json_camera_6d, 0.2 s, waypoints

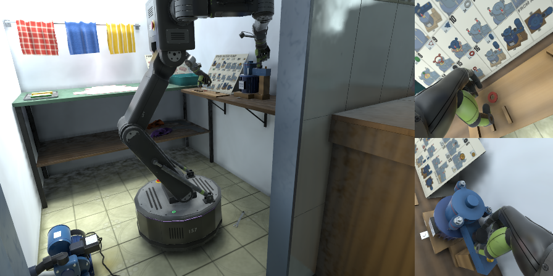R 313 -435 1494, 4 95 30, 39 -29 87, 19, tips 15 22 125, 15 70 126, 7 43 74, -10 40 66, -21 39 59. L -20 -380 1883, 2 95 32, -86 18 -48, 23, tips 16 -21 106, 17 -73 107, 6 -44 74, -10 -41 66, -21 -39 60. Base. Camera 1027, -3 -95 -32
{"right": {"position": [0.313, -0.435, 1.494], "rotation": [-0.919, -0.085, 0.385, 0.392, -0.295, 0.871], "gripper": 0.019, "thumb": [0.015, 0.022, 0.125], "index": [0.015, 0.070, 0.126], "middle": [0.007, 0.043, 0.074], "ring": [-0.010, 0.040, 0.066], "little": [-0.021, 0.039, 0.059]}, "left": {"position": [-0.020, -0.380, 1.883], "rotation": [0.513, 0.264, -0.817, -0.858, 0.183, -0.480], "gripper": 0.023, "thumb": [0.016, -0.021, 0.106], "index": [0.017, -0.073, 0.107], "middle": [0.006, -0.044, 0.074], "ring": [-0.010, -0.041, 0.066], "little": [-0.021, -0.039, 0.060]}, "base": [0.000, 0.000, 0.000]}

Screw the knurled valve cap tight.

{"right": {"position": [0.315, -0.436, 1.495], "rotation": [-0.976, -0.035, 0.213, 0.213, -0.313, 0.925], "gripper": 0.004, "thumb": [0.015, 0.026, 0.124], "index": [0.015, 0.066, 0.125], "middle": [0.007, 0.043, 0.074], "ring": [-0.010, 0.040, 0.066], "little": [-0.021, 0.039, 0.060]}, "left": {"position": [-0.020, -0.380, 1.883], "rotation": [0.513, 0.264, -0.816, -0.858, 0.183, -0.480], "gripper": 0.023, "thumb": [0.016, -0.020, 0.106], "index": [0.017, -0.073, 0.107], "middle": [0.006, -0.044, 0.074], "ring": [-0.010, -0.041, 0.067], "little": [-0.021, -0.039, 0.060]}, "base": [0.000, 0.000, 0.000]}
